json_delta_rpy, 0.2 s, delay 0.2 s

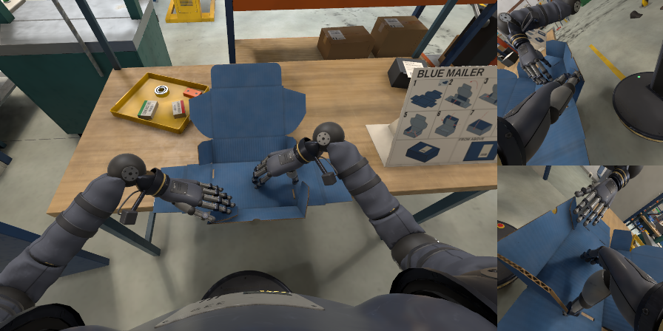R 429 -117 834, 1 3 -100, -1 100 3, 96, tips 15 -14 122, 21 106 124, 4 107 125, -12 107 121, -28 104 102. L 344 124 842, -13 -3 -99, 1 100 -3, 30, tips 56 -104 74, 27 -143 97, 4 -153 102, -18 -145 97, -40 -123 86. Base. Head -5 57. Camera 117 -5 1429, 54 -5 -84, -9 -100 0

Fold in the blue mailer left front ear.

{"right": {"grip": 0.94}, "left": {"position": {"x": 20.5, "y": 2.9, "z": 17.0}, "rotation": {"roll": -3.5, "pitch": -1.1, "yaw": 0.7}, "grip": 0.30, "index": {"index_x": 0.0, "index_y": -0.8, "index_z": 0.1}}}
